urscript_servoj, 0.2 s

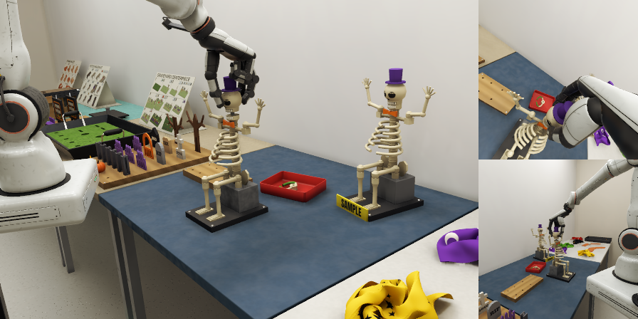R joints -2 -4 118 16 40 -52, 574 91 326, 0 0 -100, 90 43 0, 46, tips 21 32 176, 34 99 178, 9 100 177, -14 61 80, -31 59 72. Torso joints 552. Camera 414 -1126 542, 13 94 -30, 98 -16 -7
servoj([-0.0314, -0.0782, 2.0674, 0.2766, 0.6929, -0.9021])
rq_move(168)
set_thumb([0.021, 0.032, 0.176])
set_index([0.034, 0.099, 0.178])
set_middle([0.009, 0.100, 0.177])
set_ring([-0.014, 0.061, 0.080])
set_little([-0.031, 0.059, 0.072])
set_torso([0.552])

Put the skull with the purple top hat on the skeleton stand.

servoj([-0.0314, -0.0750, 2.0736, 0.2862, 0.6827, -0.9074])
rq_move(196)
set_thumb([0.023, 0.052, 0.172])
set_index([0.033, 0.088, 0.175])
set_middle([0.009, 0.091, 0.175])
set_ring([-0.014, 0.061, 0.079])
set_little([-0.030, 0.059, 0.072])
